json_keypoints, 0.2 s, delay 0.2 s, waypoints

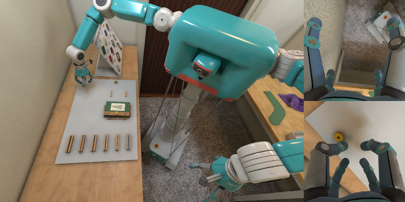R 311 -633 75, 1 0 -100, 65 76 0, 34, tips 0 -24 123, 23 0 123, 0 23 123, -23 0 123. L 518 179 298, 0 0 -100, 0 -100 0, 126, tips 0 73 123, 73 0 123, 0 -73 123, -73 0 123. Base. Camera 714 -18 793, -57 -20 -79, -48 87 13
{"right": {"points": [310.0, -632.3, 195.1, 293.3, -653.2, 75.1, 328.5, -612.3, 75.2], "thumb": [0.0, -23.9, 123.3], "index": [23.5, 0.0, 123.1], "middle": [0.0, 23.4, 123.1], "ring": [-23.2, 0.0, 123.2]}, "left": {"points": [518.2, 179.4, 418.3, 518.1, 106.4, 298.3, 518.0, 252.5, 298.2], "thumb": [0.0, 72.7, 123.1], "index": [72.8, 0.0, 123.1], "middle": [0.0, -72.8, 123.1], "ring": [-72.8, 0.0, 123.1]}, "base": [0.0, 0.0, 0.000]}

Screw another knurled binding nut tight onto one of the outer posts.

{"right": {"points": [301.5, -669.9, 177.6, 292.6, -695.9, 57.8, 312.0, -645.7, 57.5], "thumb": [0.0, -23.6, 123.5], "index": [23.4, 0.0, 123.3], "middle": [0.0, 23.7, 123.2], "ring": [-23.5, 0.0, 123.3]}, "left": {"points": [518.0, 178.6, 418.5, 518.0, 105.5, 298.5, 517.8, 251.6, 298.5]}}
